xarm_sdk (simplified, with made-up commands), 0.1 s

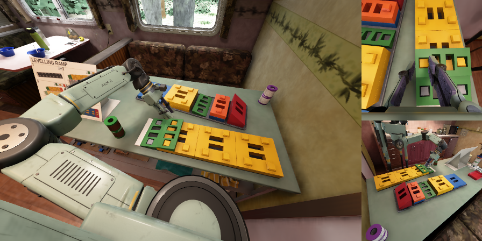R 619 173 109, -2 -59 -81, -100 4 0, 32. Base. Head 14 50. Camera 231 18 543, 62 15 -77, 24 -97 0
arm.set_servo_cartesian([619.3, 172.8, 108.6, -180.0, -36.0, -92.0])
arm.set_gripper_position(228)
base.move(0.0, 0.0, 0.0)
head.move(13.9, 50.0)

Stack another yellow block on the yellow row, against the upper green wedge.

arm.set_servo_cartesian([673.7, 182.1, 111.5, -180.3, -35.1, -92.8])
base.move(-0.1, 0.2, 0.0)
